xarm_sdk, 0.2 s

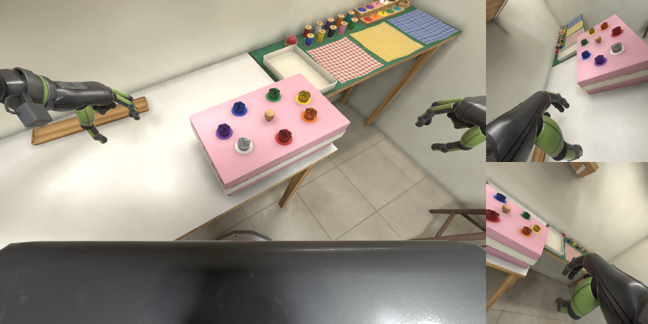R 341 -418 219, 26 1 -96, 93 25 26, 43, tips 15 18 124, 24 76 125, 6 76 125, -10 40 66, -21 39 59. L 380 297 200, -1 0 -100, -81 58 0, 74, tips 15 -2 124, 24 -92 125, 6 -91 125, -10 -40 66, -22 -39 59. Base. Head 0 62. Camera 84 0 569, 47 0 -88, 0 -100 0
right.set_servo_cartesian([341.3, -418.4, 218.8, 165.0, 3.2, 104.4])
right.set_gripper_position(381)
right.move_thumb(14.7, 18.0, 123.8)
right.move_index(24.0, 76.0, 125.0)
right.move_middle(6.1, 76.0, 125.0)
right.move_ring(-10.0, 40.4, 66.1)
right.move_little(-21.1, 39.5, 59.3)
left.set_servo_cartesian([379.8, 297.2, 199.9, 179.8, -0.3, -125.7])
left.set_gripper_position(655)
left.move_thumb(14.7, -2.4, 124.1)
left.move_index(23.5, -91.6, 125.2)
left.move_middle(6.0, -91.2, 125.5)
left.move_ring(-10.0, -40.1, 65.6)
left.move_little(-21.6, -39.2, 59.3)
base.move(0.0, 0.0, 0.0)
head.move(-0.1, 61.9)

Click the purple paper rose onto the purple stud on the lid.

finish()
